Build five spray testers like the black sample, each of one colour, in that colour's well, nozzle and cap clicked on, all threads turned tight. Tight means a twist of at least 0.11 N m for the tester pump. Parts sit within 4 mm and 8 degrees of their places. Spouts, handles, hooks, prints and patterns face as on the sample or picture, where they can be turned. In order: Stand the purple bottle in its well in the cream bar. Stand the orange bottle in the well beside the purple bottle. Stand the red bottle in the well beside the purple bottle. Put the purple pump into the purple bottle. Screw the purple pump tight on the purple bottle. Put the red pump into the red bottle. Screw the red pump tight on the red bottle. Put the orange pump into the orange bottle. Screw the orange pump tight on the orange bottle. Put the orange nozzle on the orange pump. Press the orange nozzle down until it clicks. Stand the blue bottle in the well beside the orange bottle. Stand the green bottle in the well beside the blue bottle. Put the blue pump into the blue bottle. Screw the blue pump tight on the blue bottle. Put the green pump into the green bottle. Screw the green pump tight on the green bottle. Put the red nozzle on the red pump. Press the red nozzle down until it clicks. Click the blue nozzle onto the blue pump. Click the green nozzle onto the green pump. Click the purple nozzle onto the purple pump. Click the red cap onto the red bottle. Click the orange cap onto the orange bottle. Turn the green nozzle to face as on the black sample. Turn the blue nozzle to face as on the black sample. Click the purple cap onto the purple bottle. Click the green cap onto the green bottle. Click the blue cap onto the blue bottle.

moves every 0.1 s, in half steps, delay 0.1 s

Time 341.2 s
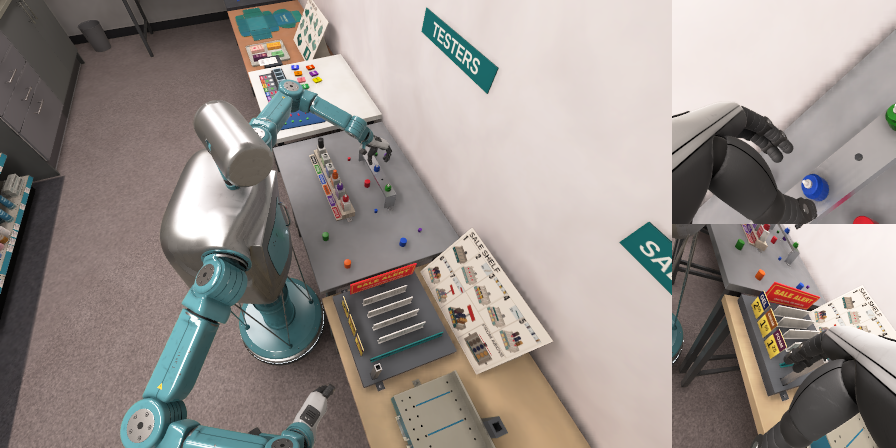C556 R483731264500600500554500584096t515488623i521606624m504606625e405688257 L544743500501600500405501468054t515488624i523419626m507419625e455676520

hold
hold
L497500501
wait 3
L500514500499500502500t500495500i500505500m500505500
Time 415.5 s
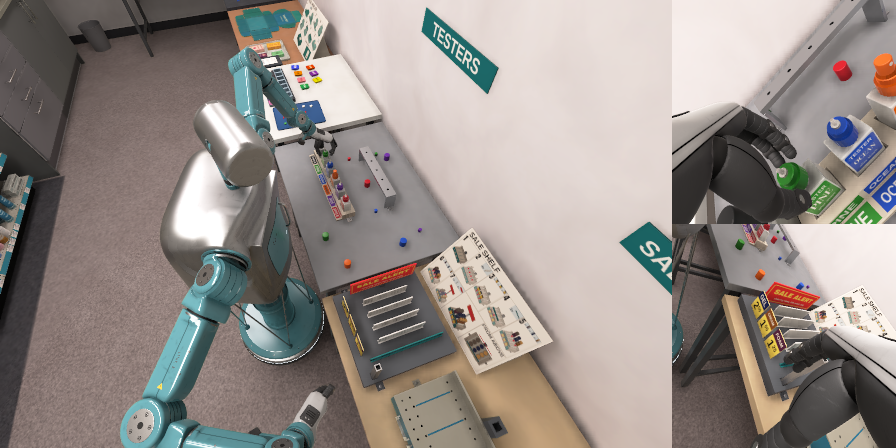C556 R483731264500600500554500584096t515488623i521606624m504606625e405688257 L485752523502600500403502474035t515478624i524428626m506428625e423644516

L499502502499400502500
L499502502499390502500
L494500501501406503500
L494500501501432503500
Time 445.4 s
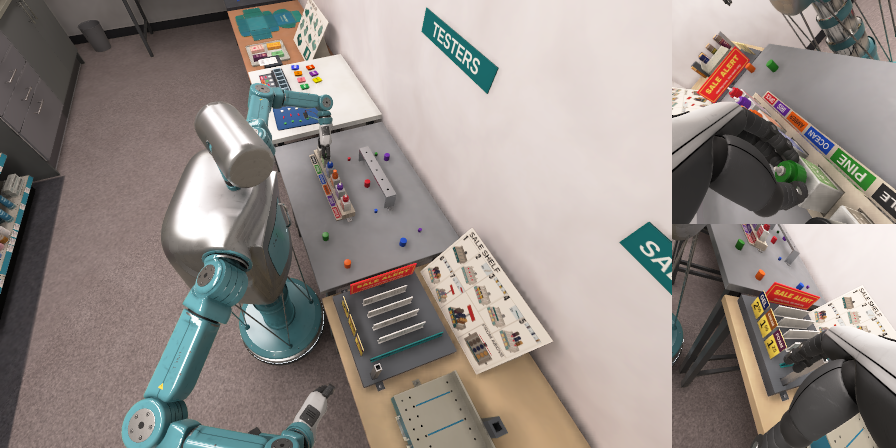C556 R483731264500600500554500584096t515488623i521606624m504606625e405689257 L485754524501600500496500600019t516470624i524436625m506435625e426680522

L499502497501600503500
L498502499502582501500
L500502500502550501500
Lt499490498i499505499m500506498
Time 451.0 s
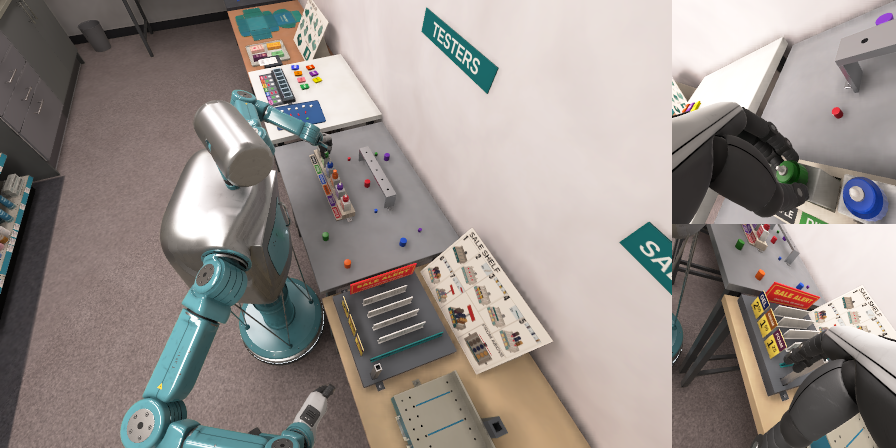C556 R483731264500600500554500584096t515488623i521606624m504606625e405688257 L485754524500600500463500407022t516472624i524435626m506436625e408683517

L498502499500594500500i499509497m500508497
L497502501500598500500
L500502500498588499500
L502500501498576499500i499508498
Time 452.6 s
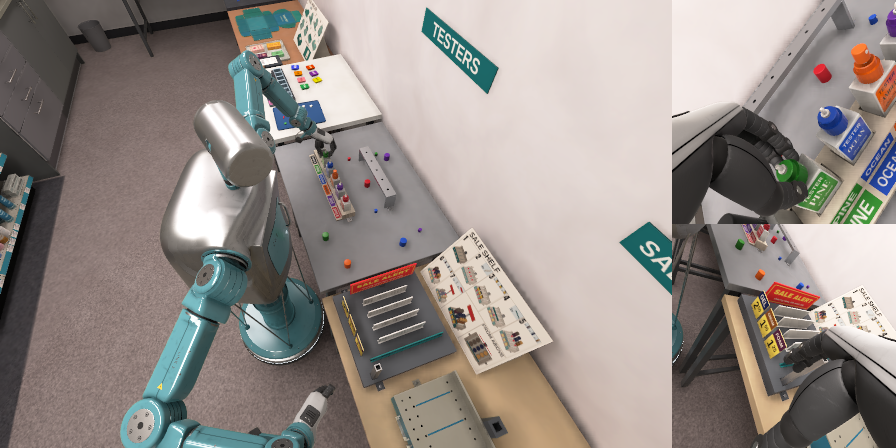C556 R483731264500600500554500584096t515488623i521606624m504606625e405688257 L485754524501600501400501500019t516470624i524436625m507436625e421647517

L498502499499526502500
L498500499500528500500
L498500499500538500500
L500500500500548500500
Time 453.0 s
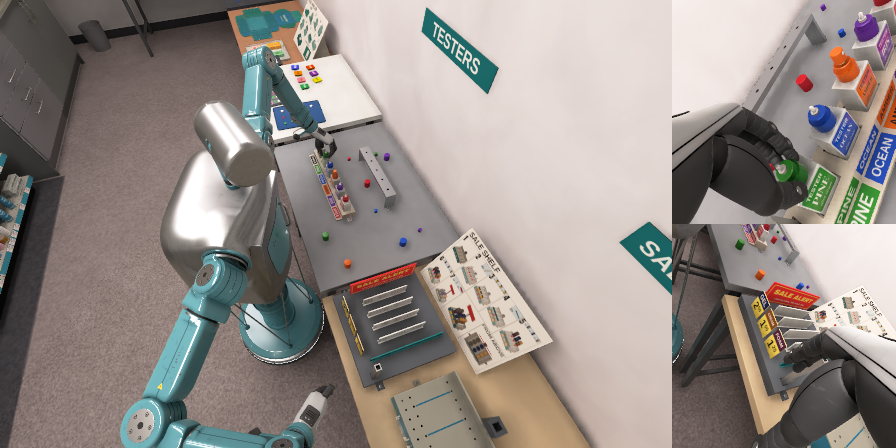C556 R483731264500600500554500584096t515488623i521606624m504606625e405688257 L485754524500600500402500520019t516470624i524436625m507436625e434642516

L500502500499552502500
L500502500500552500500
L497502501500550500500
L497502501500550500500
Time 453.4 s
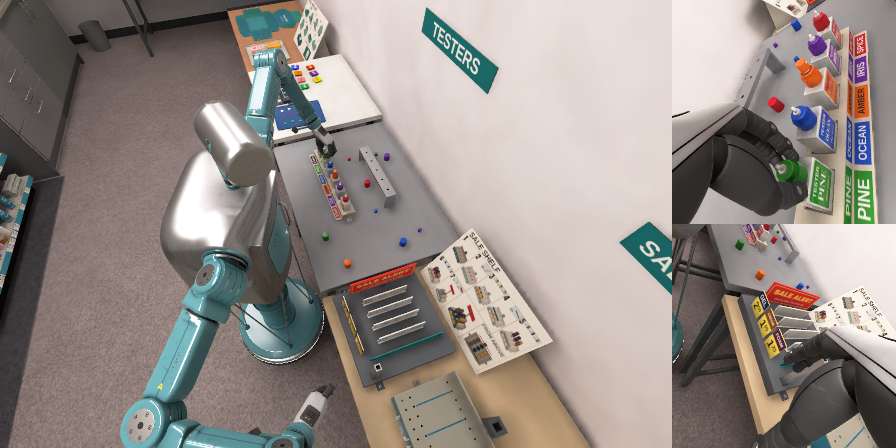C556 R483731264500600500554500584096t515488623i521606624m504606625e405688257 L485754524500600500417500555019t516470624i524436625m507436625e443643516

L500500500500552500500
L500500500500552500500
L500500500500550500500
L500500500500550500500
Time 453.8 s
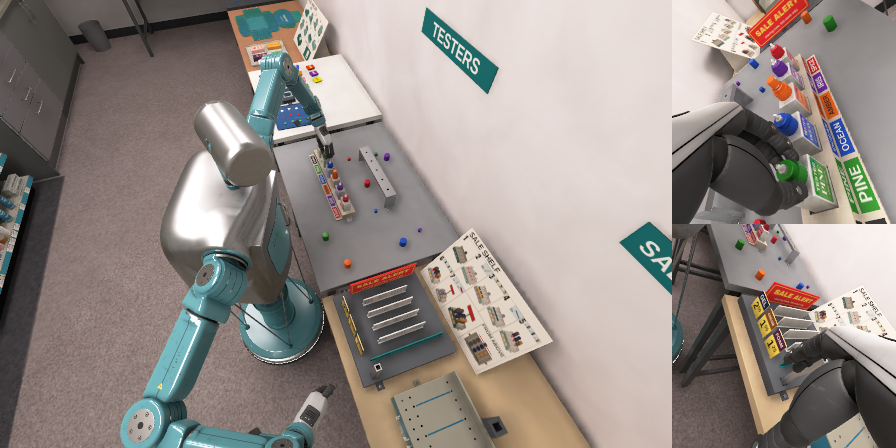C556 R483731264500600500554500584096t515488623i521606624m504606625e405688257 L485754524500600500443500582019t516470624i524436625m507436625e448647517

L500500500500552500500
L500500500500552500500
L502500501500552500500
L502500501500550500500
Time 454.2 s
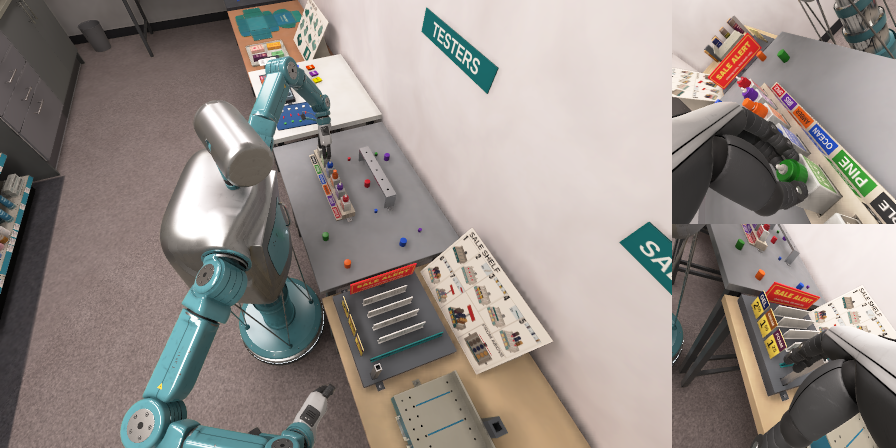C556 R483731264500600500554500584096t515488623i521606624m504606625e405688257 L485754524500600500479500598019t516470624i524436625m507436625e452651517

L501500498500550500500
L501500498500552500500e527512495
L500500500500552500500
L500500500500550500500
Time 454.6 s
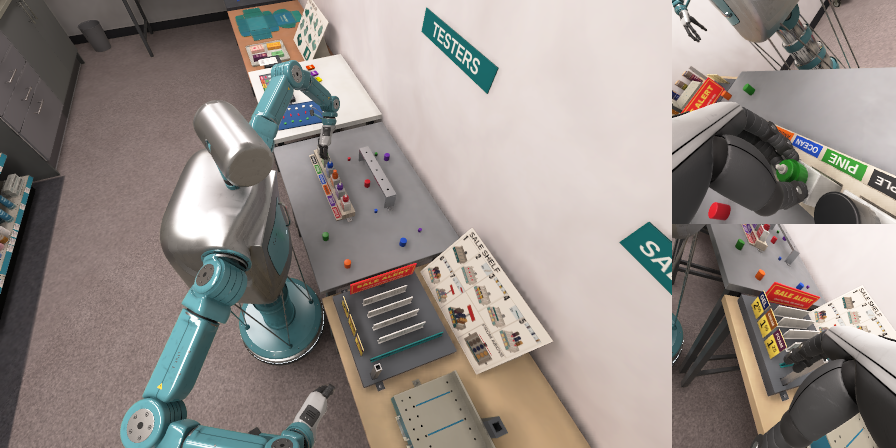C556 R483731264500600500554500584096t515488623i521606624m504606625e405688257 L485754524500600500517500599019t516470624i524436625m507436625e456655517

L500500500500550500500
L500500500500550500500
L501500498500544500500
L501500498500534500500
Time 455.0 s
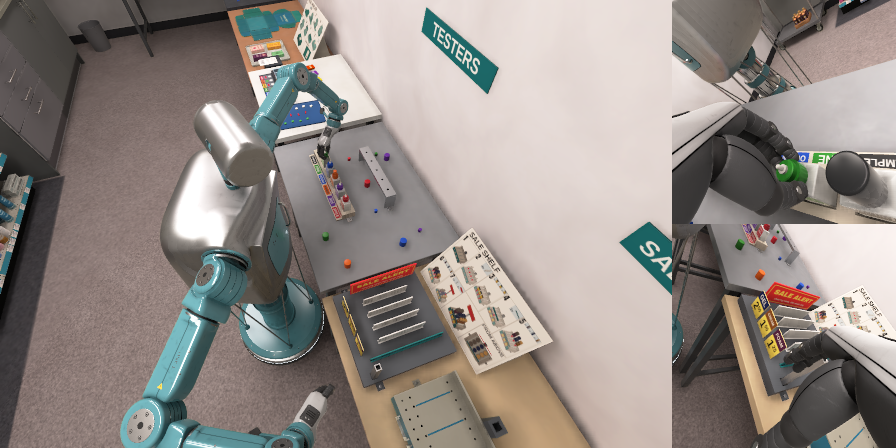C556 R483731264500600500554500584096t515488623i521606624m504606625e405688257 L485754524500600500551500586019t516470624i524436625m507436625e461656516

L500500500500518500500
hold
hold
L500500500500498500500t500486496m499507498
L500500500500494500500t500494498i499503499m500503499
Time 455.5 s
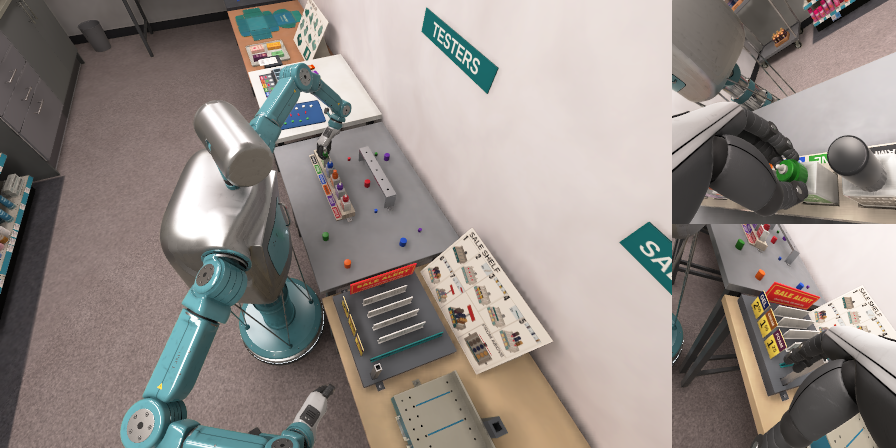C556 R483731264500600500554500584096t515488623i521606624m504606625e405688257 L485754524500600500561500579019t516470624i524436625m507436625e464656515

L500500500500492500500t500501500i500499500m500499500
L500500500500486500500
L500500500500458500500t500501500i500498500m500498500
L500500500500428500500t500501500i500498500m500498500e466492509
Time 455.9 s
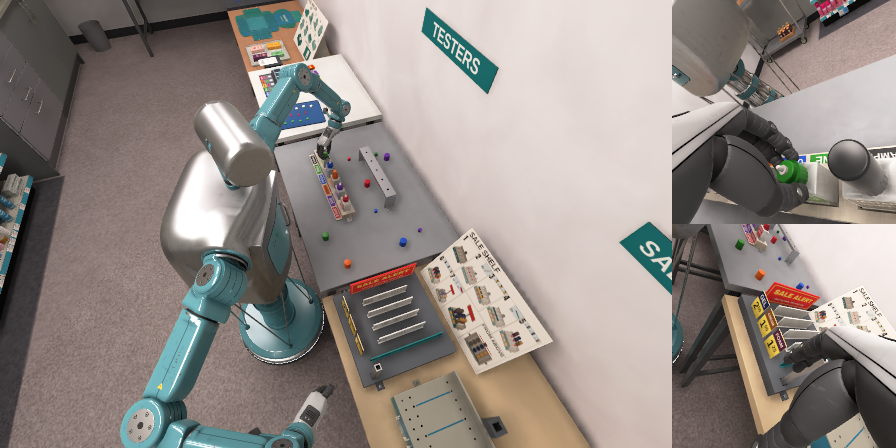C556 R483731264500600500554500584096t515488623i521606624m504606625e405688257 L485754524500600500556500583023t516472624i524434625m506435625e463656515

L500498500500404500500t500503500i500496500m500496500
L501498498500390500500t500506500i500495500m500495500
L501500498500384500500
L500500500500384500500
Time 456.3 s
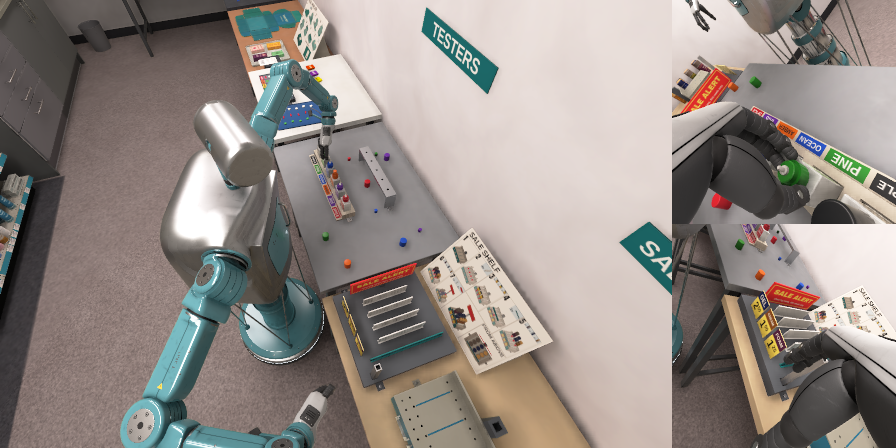C556 R483731264500600500554500584096t515488623i521606624m504606625e405688257 L485754523500600500493500600029t515475624i524431625m507431625e454653517

L497500501500394500500t500501500m500499500
L496500502500412500500i499500500
L496500502502448501500
hold
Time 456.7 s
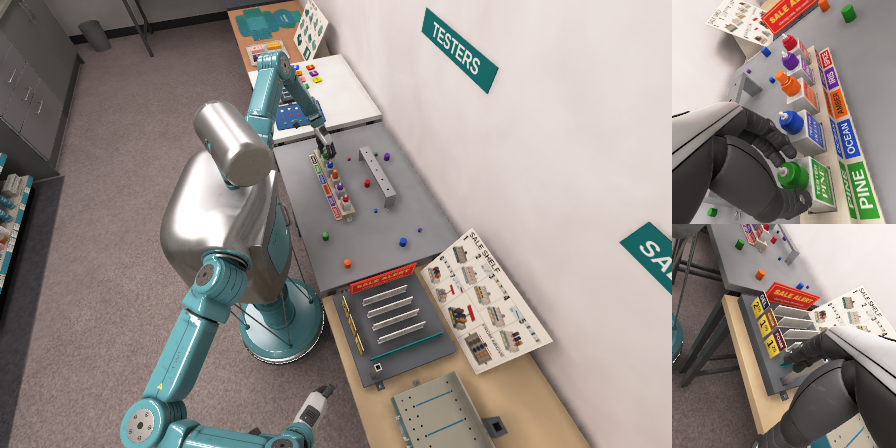C556 R483731264500600500554500584096t515488623i521606624m504606625e405688257 L485754523500600500426500567035t515478624i524428625m507428625e444645517

hold
hold
Lt500497500i500503500m500503500
L501500498500504500500t500495500i500505500m500505500
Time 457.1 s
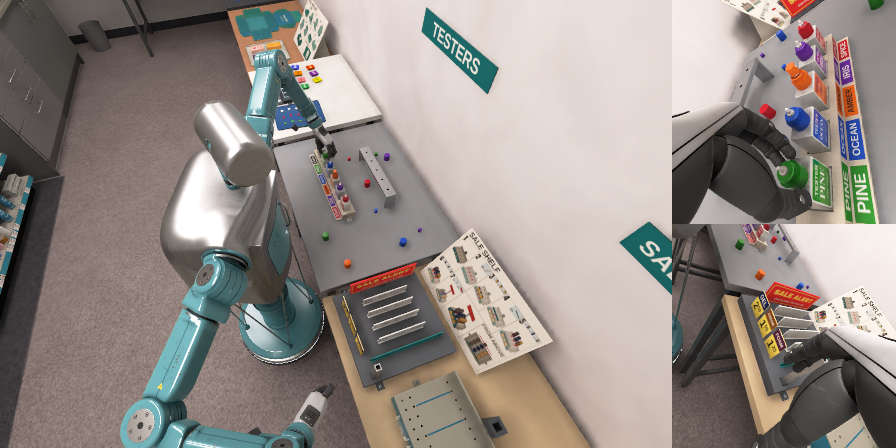C556 R483731264500600500554500584096t515488623i521606624m504606625e405688257 L485754524499600501421499561035t515478624i523429625m507428625e443644517

L503500499t500495500m500505500
L502500501500504500500t500496500i500505500m500505500
L500500500498506499500t500496500i500505500m500505500
L500500500498506499500t500496500i500505500m500505500
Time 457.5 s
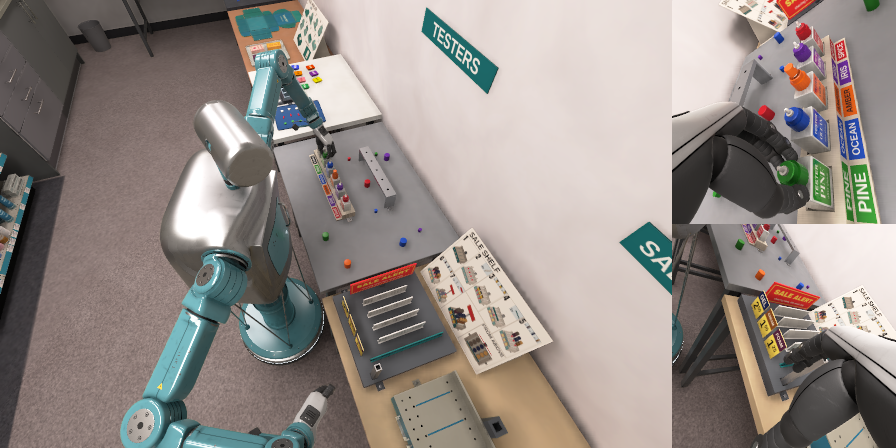C556 R483731264500600500554500584096t515488623i521606624m504606625e405688257 L485754524499600501422499563024t516473624i524434625m506434625e444645517

L500500500500506500500t499500500i500501500m500501500
L500500500502508501500t500493498i500503499m500502498
L500500500500514500500t501486496i499505498m500505497
L500500500500520500500t502482495i499508498m499508497
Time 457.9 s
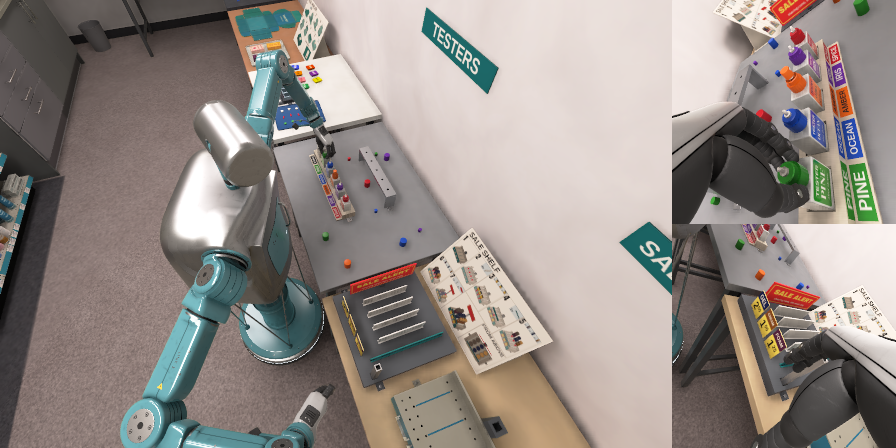C556 R483731264500600500554500584096t515488623i521606624m504606625e405688257 L485754524500600501426499567021t515472624i524436626m507436625e444645517

L500500500500534500500t501484495
L500500500500546500500t501484495i499509497m499508497e523514500
L500500500500550500500m500508497
L500500500500552500500
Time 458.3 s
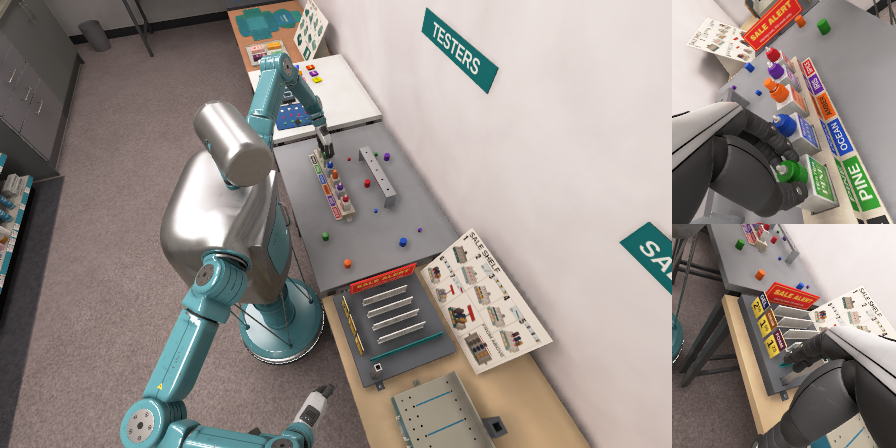C556 R483731264500600500554500584096t515488623i521606624m504606625e405688257 L485754523500600500447500585019t516470624i524436625m506437625e448647517

L500498500500552500500
L500498500500552500500
L500500500500550500500
L500500500500548500500
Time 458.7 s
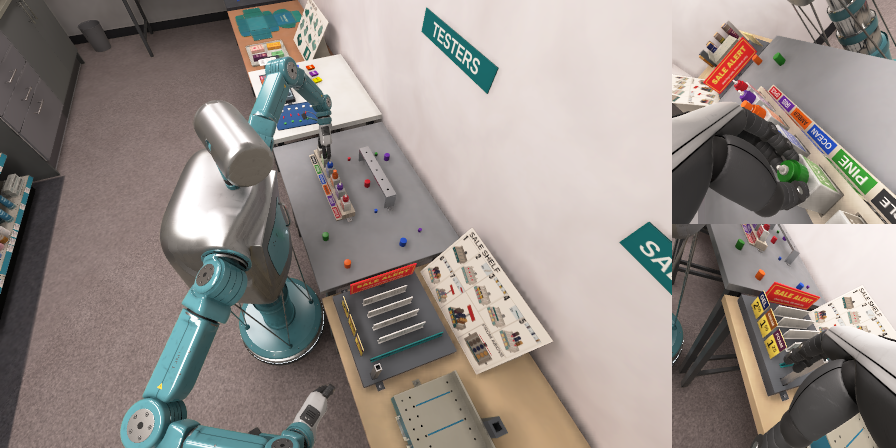C556 R483731264500600500554500584096t515488623i521606624m504606625e405688257 L485754523500600500483500598019t517471624i524436625m506437625e452651518

L500500500500538500500
L500500500500526500500
L500500500500500500500t496484495
hold
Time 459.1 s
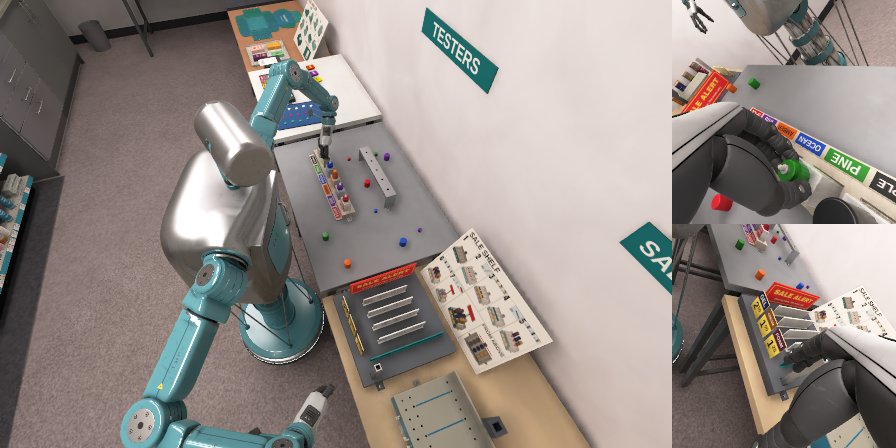C556 R483731264500600500554500584096t515488623i521606624m504606625e405688257 L485754524500600500506500600019t520471624i524436625m506438625e454654518

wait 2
Lt495484495m500506498
hold
Le493504503
Le479510508
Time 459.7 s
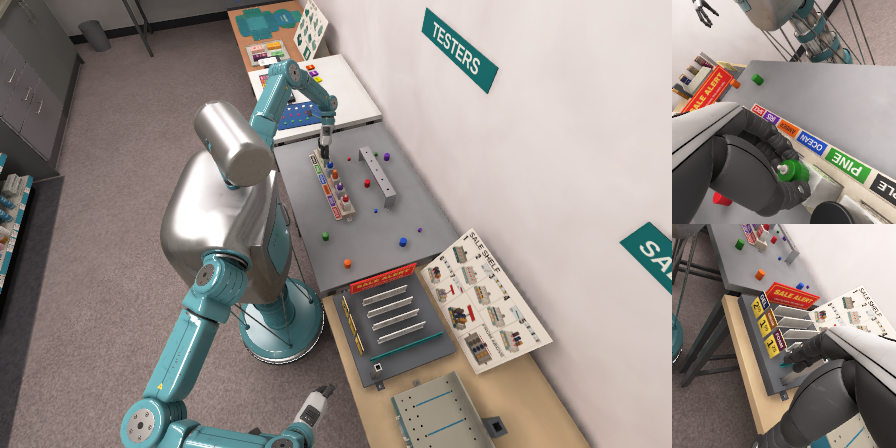C556 R483731264500600500554500584096t515488623i521606624m504606625e405688257 L485754524500600500502500600019t518471624i524436625m506438625e454654518

Le472516511
Lt494484495e470516510
Le474514507
Le474516507
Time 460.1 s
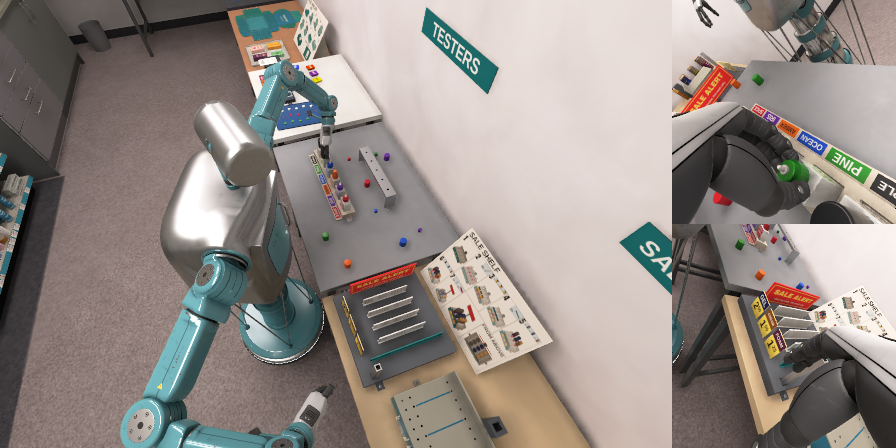C556 R483731264500600500554500584096t515488623i521606624m504606625e405688257 L485754524500600500501500600019t518471624i524436625m506438625e448657520

Le474520507
Le478516505
Lt496489497i499507498m500504498e483514504
L500498500t499497499i500502499m500501499
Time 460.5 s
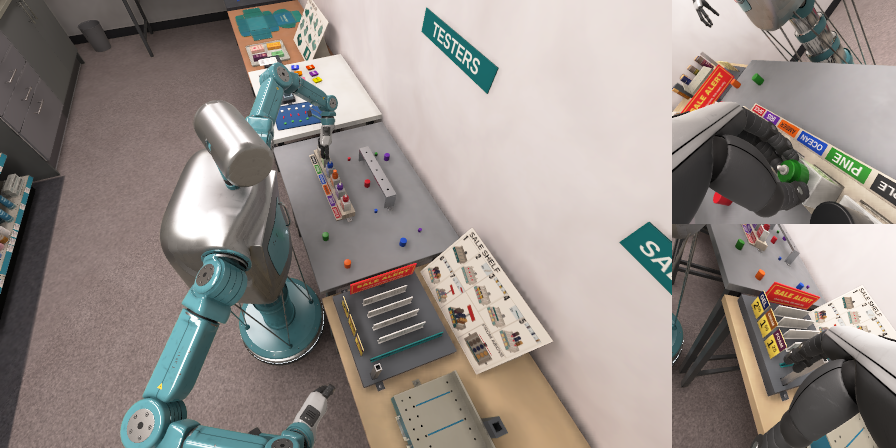C556 R483731264500600500554500584096t515488623i521606624m504606625e405688257 L485754524501600500501500600019t517471624i524436625m506438625e443661521

L498496499t500501500i500499500m500499500
L498494499t500501500i500499500m500499500
L500490500t499501500i500498500m500498500
L500478500t499502500i500497500m500497500
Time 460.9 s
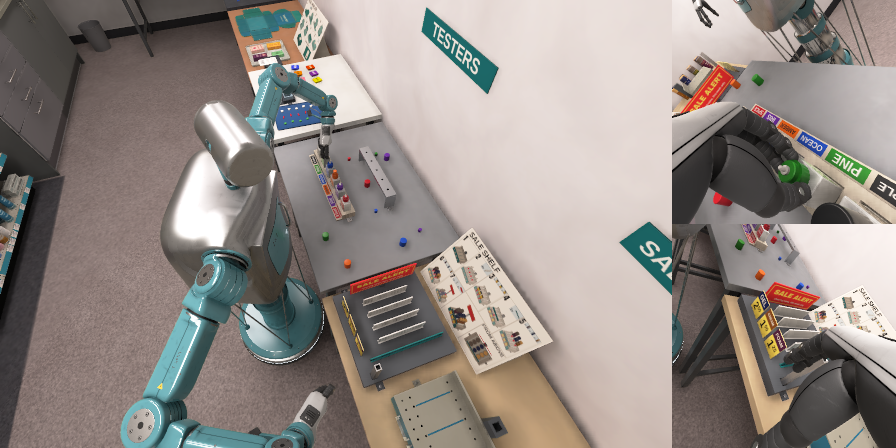C556 R483731264500600500554500584096t515488623i521606624m504606625e405688257 L485754524500600500502500600023t518473624i524434625m506436625e442661521

L506464501500498500500t498506500i500494500m500492500
L524456510500490500500t498507500i500494500m500491500
L549460524498478499500t498505500
L575480538496466500500m501497500
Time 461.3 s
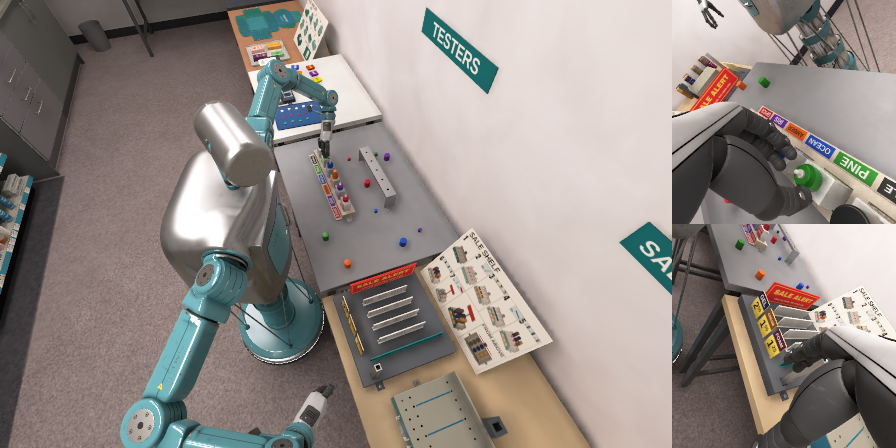C556 R483731264500600500554500584096t515488623i521606624m504606625e405688257 L487747524500600500499500600034t517478624i524429625m506429625e442657521

L590506545496458500500
L586536547496450500500e514660497
L575556542497446498500e529642483
L562570525497450498500
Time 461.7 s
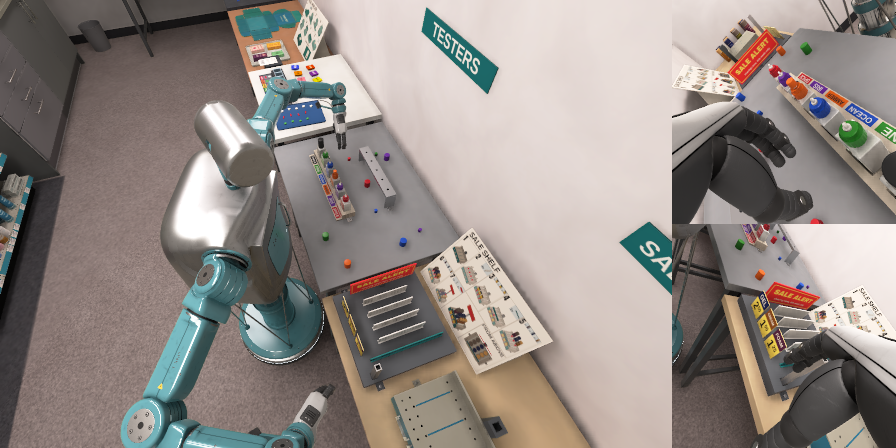C556 R483731264500600500554500584096t515488623i521606624m504606625e405688257 L504747533501600497470503595038t515480624i524427625m507426625e444679522

L538574514498456499500
L518562509498468499500
L507544504499478497500
L503522502
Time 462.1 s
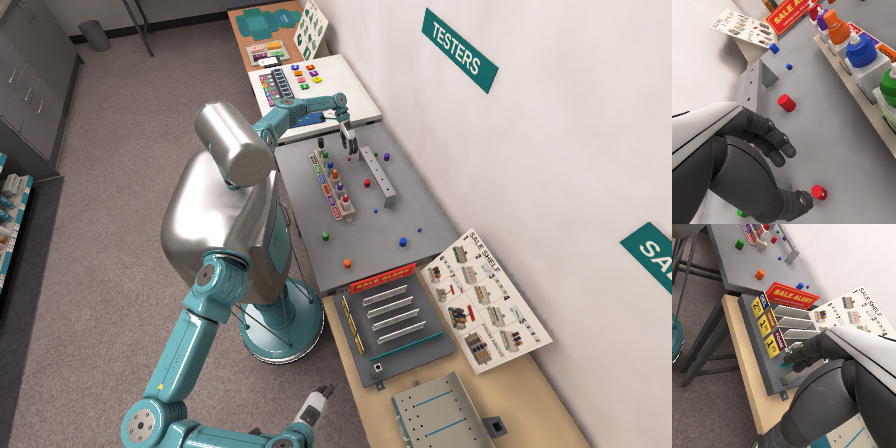C556 R483731264500600500554500584096t515488623i521606624m504606625e405688257 L513761537503600495442506581038t515480624i524427625m507426625e449694518

L500506500
hold
L500500500
L499496502500496500500
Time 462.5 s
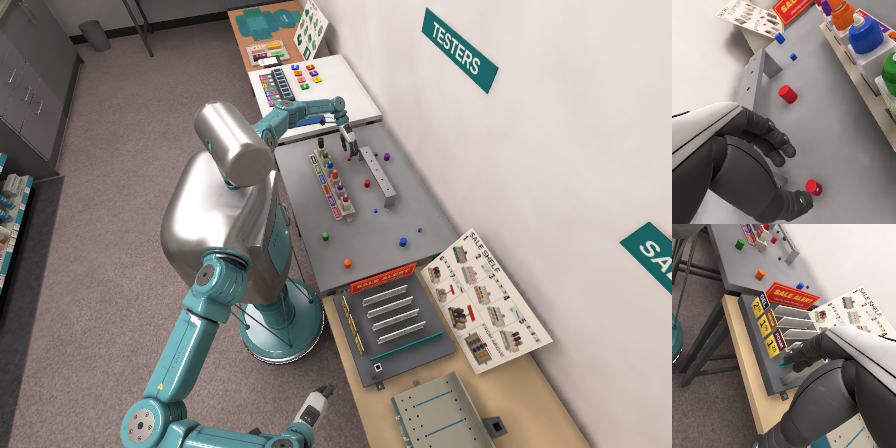C556 R483731264500600500554500584096t515488623i521606624m504606625e405688257 L513764537504600495438506578038t515480624i524427625m507426625e448695518

L499484502500484500500
L499472502500474500500
L500466500500472500500
L502468497500474500500
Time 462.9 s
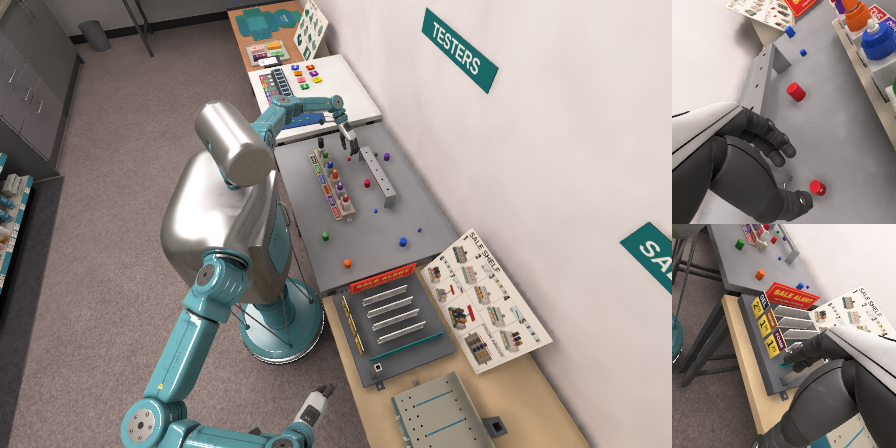C556 R483731264500600500554500584096t515488623i521606624m504606625e405688257 L513761538504600496430506571038t515480624i524427625m507426625e444690520

L504470493498476499500
L501474494500474500500
L501460503500460500500
L499440502498444499500
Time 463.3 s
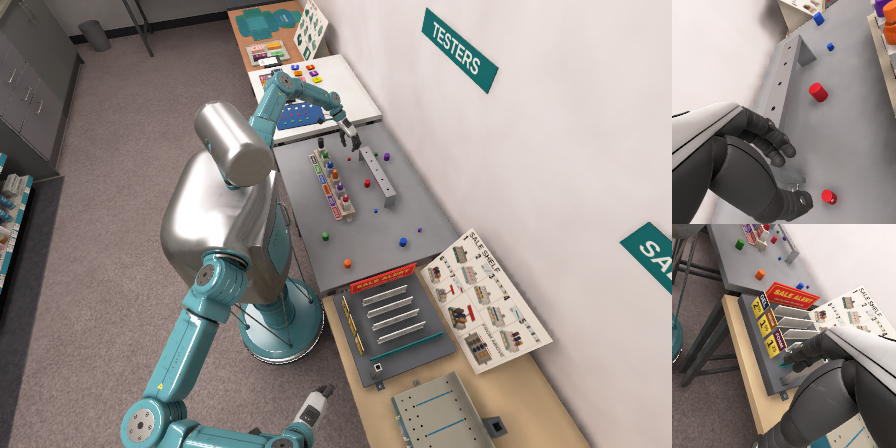C556 R483731264500600500554500584096t515488623i521606624m504606625e405688257 L514754537505600497418506557038t515480624i524427625m507426625e446667521

L497426501500432500500
L497422501500428500500
L498422499500430500500
L498424499500430500500
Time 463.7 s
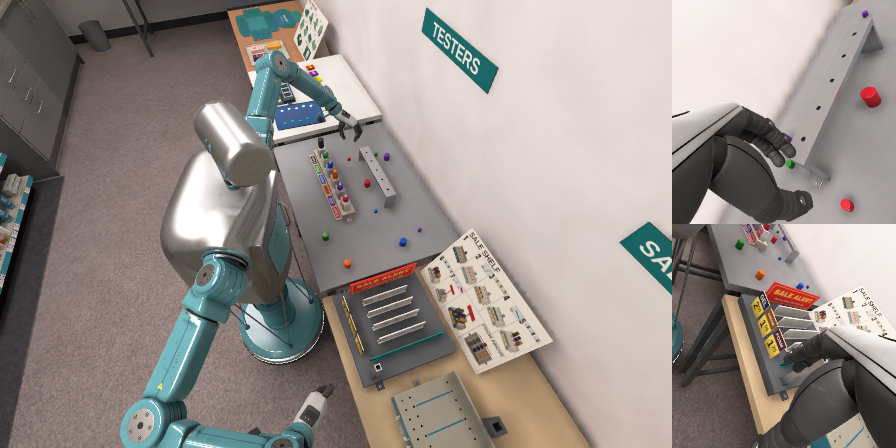C556 R483731264500600500554500584096t515488623i521606624m504606625e405688257 L514740537506600500401506514038t515480624i524427625m507426625e443644517

L501448498500430500500
L502486497500430500500
L501528498500430500500
L500558500500430500500
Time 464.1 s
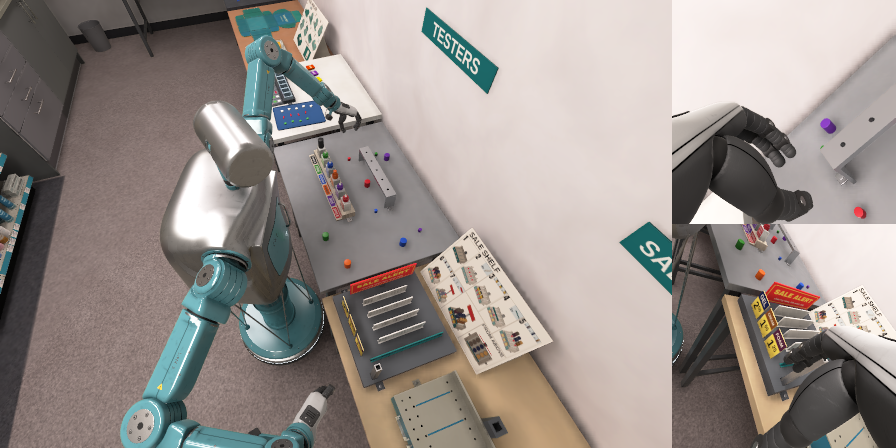C556 R483731264500600500554500584096t515488623i521606624m504606625e405688257 L513729537506600503407506463038t515480624i524427625m507426625e440632511

L500574500500430500500
L502578501500430500500
L502578501502432501500
L501578503502430501500
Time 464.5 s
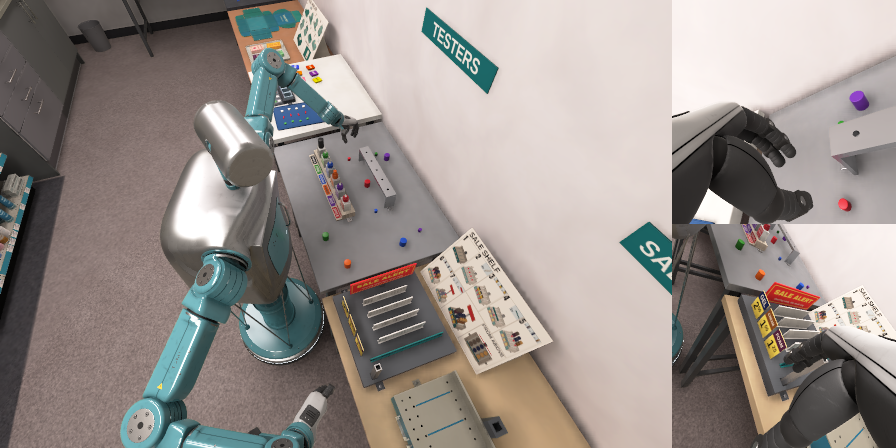C556 R483731264500600500554500584096t515488623i521606624m504606625e405688257 L514743536504600504438506422038t515480624i524427625m507426625e441649519

L499572502503434499500
L499564502503442499500
L497550501502454501500
L497538501502466501500
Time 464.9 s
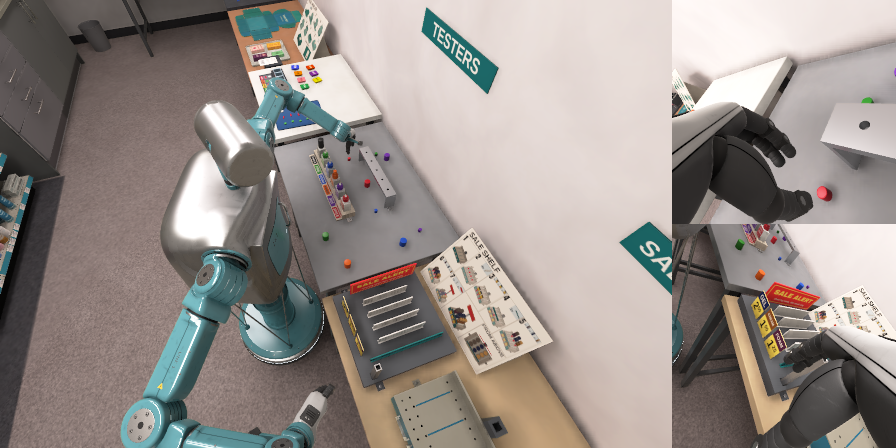C556 R483731264500600500554500584096t515488623i521606624m504606625e405688257 L514758537502600506481506402038t515480624i524427625m507426625e443679522

L500522500502480501500
L501510498500492500500
hold
hold
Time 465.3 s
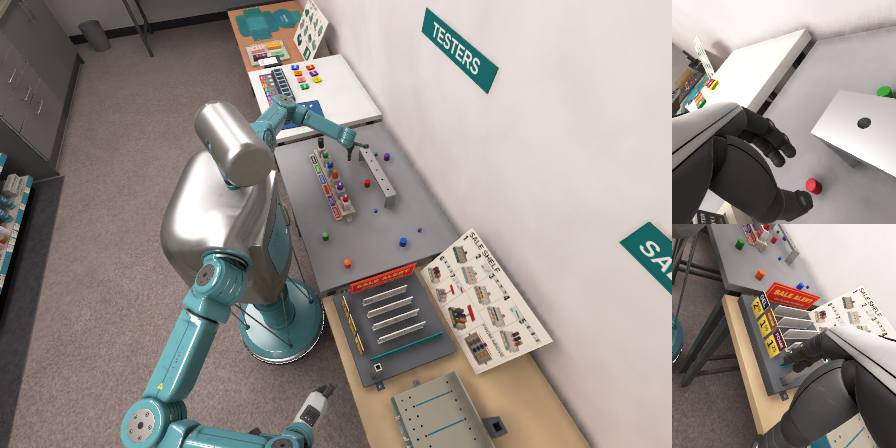C556 R483731264500600500554500584096t515488623i521606624m504606625e405688257 L513764536500600506498506400038t515480624i524427625m507426625e445691519

L499512502t500496500i500503500m500503500
L499524502t500490500i500509500m500509500
L498532499t500487500i500512500m500512500
L500532500t500498500i499501500m500501500
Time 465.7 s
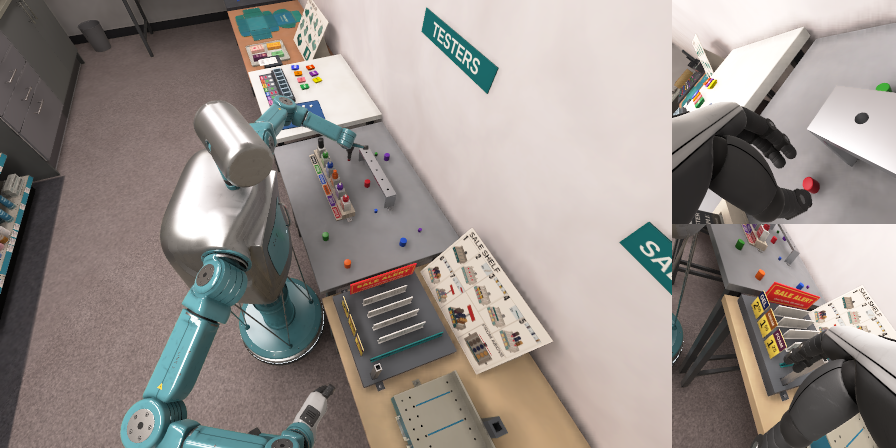C556 R483731264500600500554500584096t515488623i521606624m504606625e405688257 L513766537500600506498506400032t515476624i524430625m507430625e445693519

L500530500t500494498i499503499m499503499
L500524500t500498500i500504500m500504500
L500516500t500497500i500503500m500503500
L500510500t500494498i500504499m500503499
